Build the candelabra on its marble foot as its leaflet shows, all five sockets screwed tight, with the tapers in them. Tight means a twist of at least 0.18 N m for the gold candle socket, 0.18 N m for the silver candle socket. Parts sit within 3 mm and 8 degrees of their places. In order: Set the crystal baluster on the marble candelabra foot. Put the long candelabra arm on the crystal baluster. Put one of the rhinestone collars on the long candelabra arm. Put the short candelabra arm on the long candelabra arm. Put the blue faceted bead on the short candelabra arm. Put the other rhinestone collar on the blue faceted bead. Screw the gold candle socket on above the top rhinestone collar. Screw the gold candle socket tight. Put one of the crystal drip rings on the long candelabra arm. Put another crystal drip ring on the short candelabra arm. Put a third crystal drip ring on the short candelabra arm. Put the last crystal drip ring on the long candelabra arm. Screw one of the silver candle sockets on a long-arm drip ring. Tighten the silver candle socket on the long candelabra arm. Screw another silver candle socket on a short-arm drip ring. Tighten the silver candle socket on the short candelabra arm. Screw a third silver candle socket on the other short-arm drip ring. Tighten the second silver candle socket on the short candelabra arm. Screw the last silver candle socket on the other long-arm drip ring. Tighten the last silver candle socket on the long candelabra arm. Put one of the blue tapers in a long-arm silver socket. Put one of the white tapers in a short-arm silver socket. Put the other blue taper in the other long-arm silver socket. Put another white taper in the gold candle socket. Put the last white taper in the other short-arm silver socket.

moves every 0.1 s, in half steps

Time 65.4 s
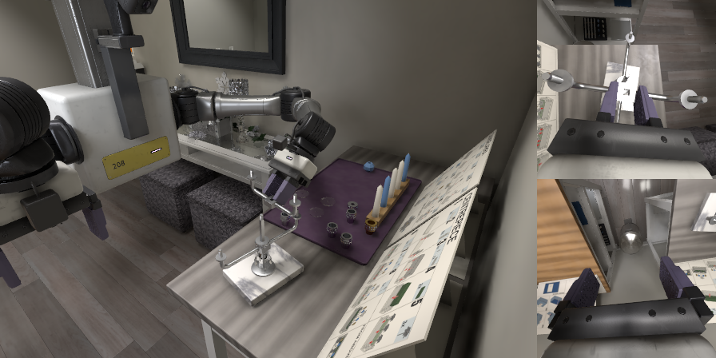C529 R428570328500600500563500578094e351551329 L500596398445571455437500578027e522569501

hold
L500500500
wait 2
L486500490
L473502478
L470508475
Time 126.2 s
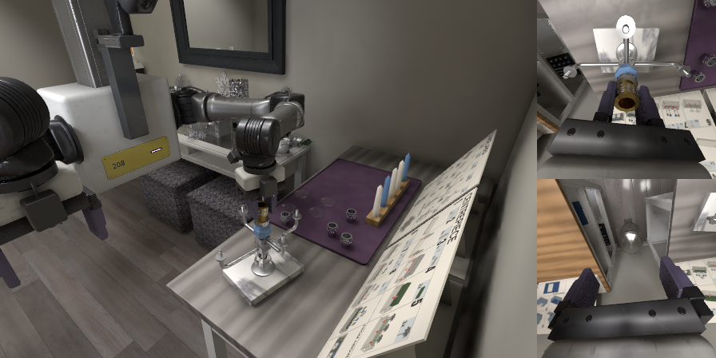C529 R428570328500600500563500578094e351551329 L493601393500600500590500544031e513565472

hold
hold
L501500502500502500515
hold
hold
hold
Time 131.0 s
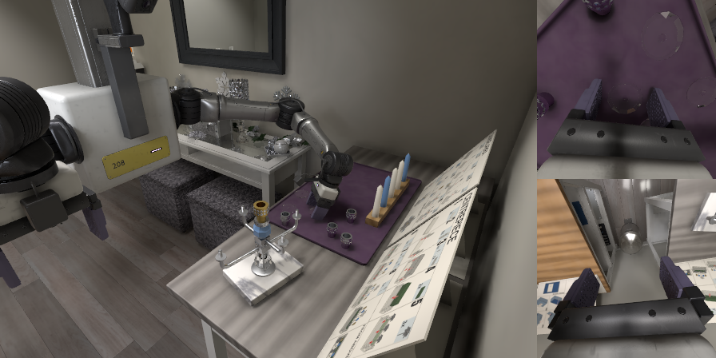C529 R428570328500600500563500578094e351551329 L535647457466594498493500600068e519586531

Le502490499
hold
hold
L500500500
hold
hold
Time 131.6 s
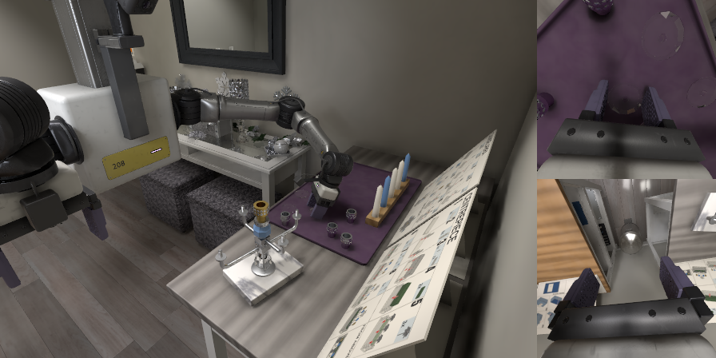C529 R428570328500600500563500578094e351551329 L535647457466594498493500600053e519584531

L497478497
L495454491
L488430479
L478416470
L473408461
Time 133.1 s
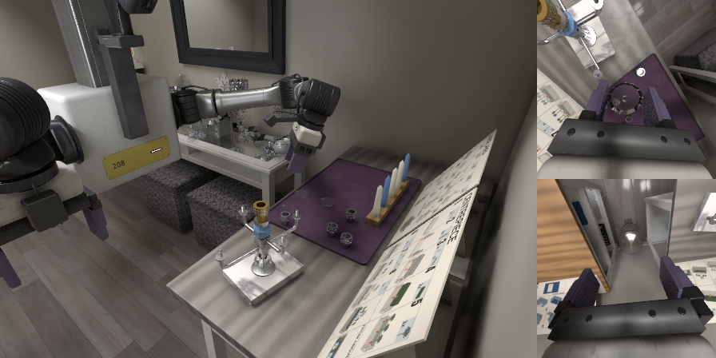C529 R428570328500600500563500578094e351551329 L512588425466594498495500600053e522560506

L442478417e489482417
L439488414500502500500e484486414
L439492414e479488414
L439496414e475492413
L439500414e471494413
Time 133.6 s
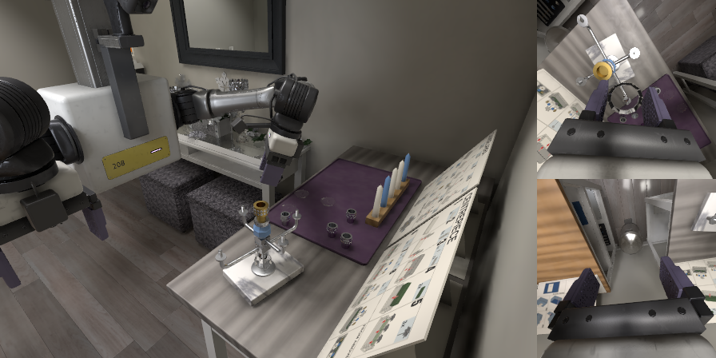C529 R428570328500600500563500578094e351551329 L496585402466594499496500600053e517557483

L439504414500502500500e465496415
L440510415e461500414
L444528422e462510424
L451552430e465524434
L465574449e475534456
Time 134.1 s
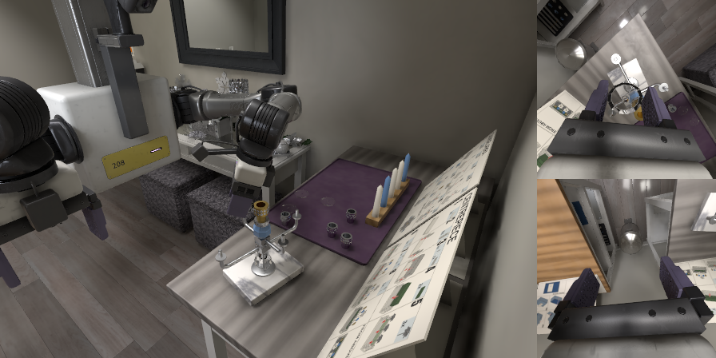C529 R428570328500600500563500578094e351551329 L480591380466594500497499600053e506558461

L477586466498502501500
L489574483
L495552493
L499528498
hold
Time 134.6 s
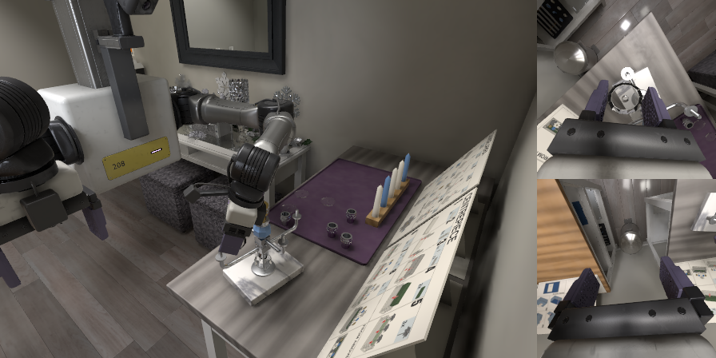C529 R428570328500600500563500578094e351551329 L476607375466594499498500600053e504567456

hold
hold
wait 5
L485500499
L468502499
L461508499501500497500
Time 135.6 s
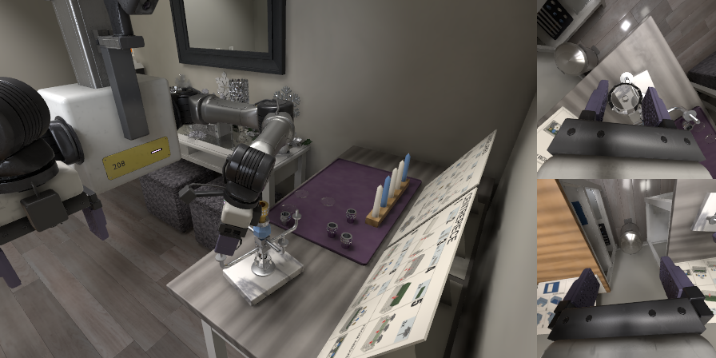C529 R428570328500600500563500578094e351551329 L473607375466594499498500600053e504567456

L468512501
L483510500
L496508499
L500508500
L500510500
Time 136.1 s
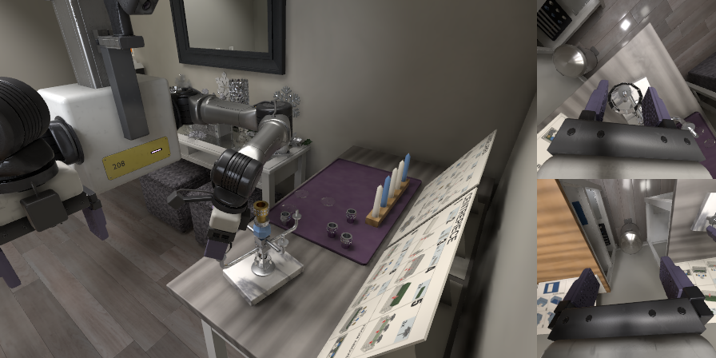C529 R428570328500600500563500578094e351551329 L469610375467594500498500600053e503568455

L500512500
L500512500
L500514500
L500514500
L500514500
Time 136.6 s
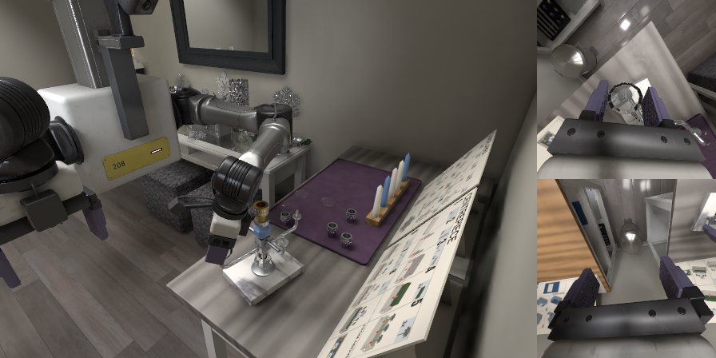C529 R428570328500600500563500578094e351551329 L469613375467594500498499600053e503570455

L500512500
L500508500
hold
hold
L500502500500500500511
hold
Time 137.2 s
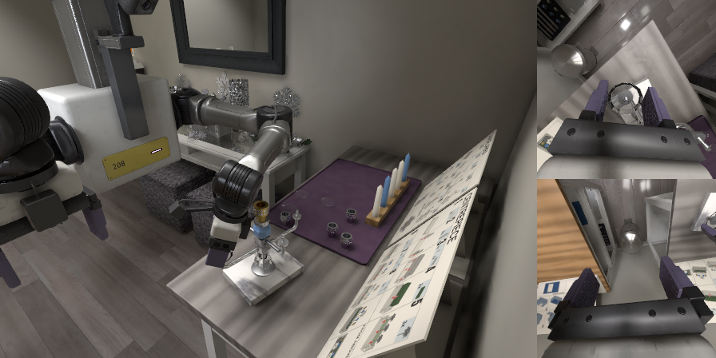C529 R428570328500600500563500578094e351551329 L469615375467594500498500600053e503571455

hold
hold
hold
L500498500
hold
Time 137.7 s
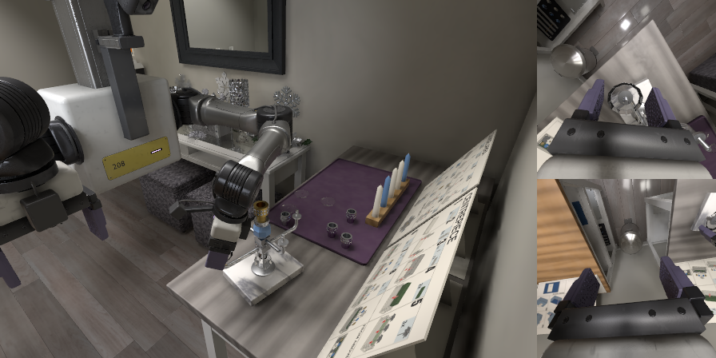C529 R428570328500600500563500578094e351551329 L469616375467594500498500600064e503571455

hold
hold
L501480502
L505456507
L521436522500498500500
L534426541500498500506
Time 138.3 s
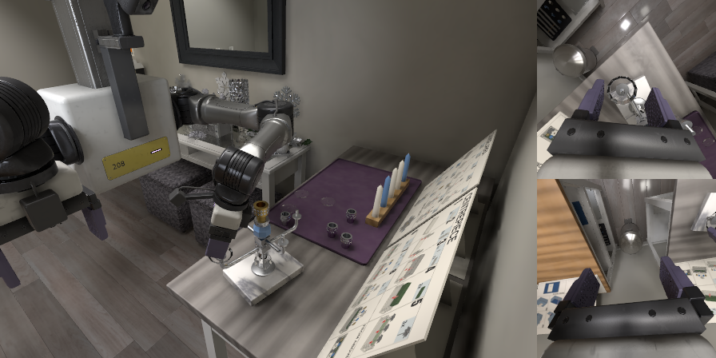C529 R428570328500600500563500578094e351551329 L470607377467594500497500600064e505567457

L542422553500498500500
L544424558
L547428560500498500500
L550436563501498502500
L555458569501498502500e528476573
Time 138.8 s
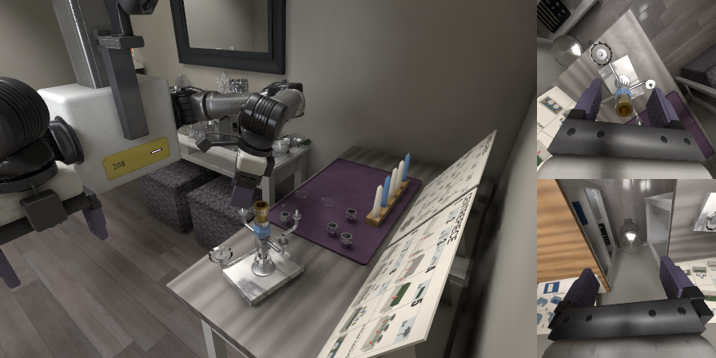C529 R428570328500600500563500578094e351551329 L483587393467594498495500600070e513557473

L561482576502496499500
L563508579
L563526579501498502500
L559540576501498502500
L558546573500498500500
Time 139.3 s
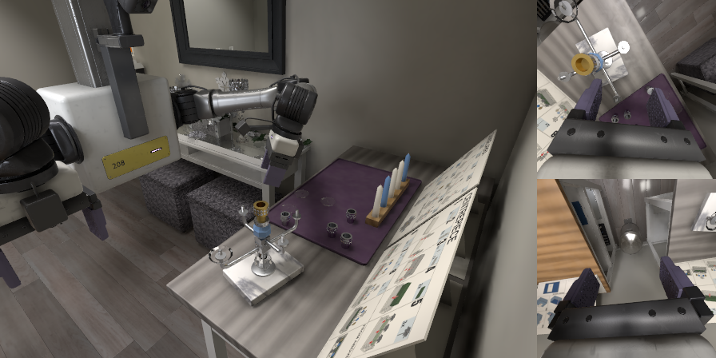C529 R428570328500600500563500578094e351551329 L500590414467594498492500600070e520560496

L557552571500498500500
L555556569500496500500
L555558569e504522569
L555558569502498499500
L556556567500498500500
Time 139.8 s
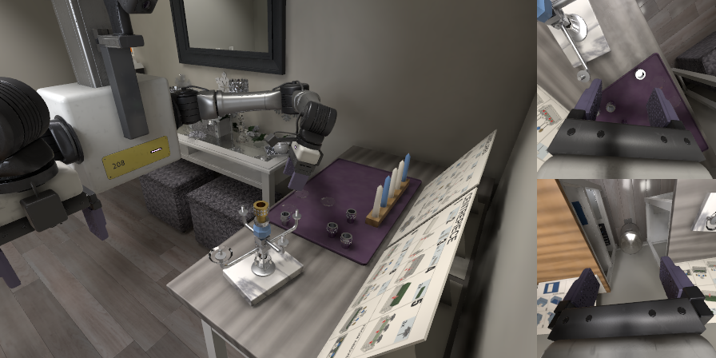C529 R428570328500600500563500578094e351551329 L515605433467594497490500600070e522568516

L554558568500498500500
L555558569500496500500
L555556569
L555556569500498500500
L554558568500498500500
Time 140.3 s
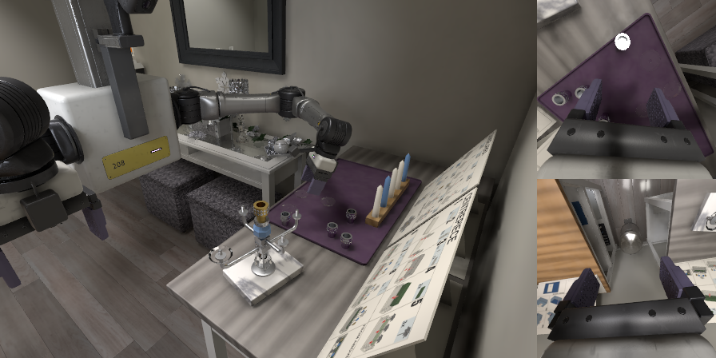C529 R428570328500600500563500578094e351551329 L531621452466594496488500599070e520575532

L554558568500496500500
L554556568e490510536
L550550561
L542542551500498500500
L528532537
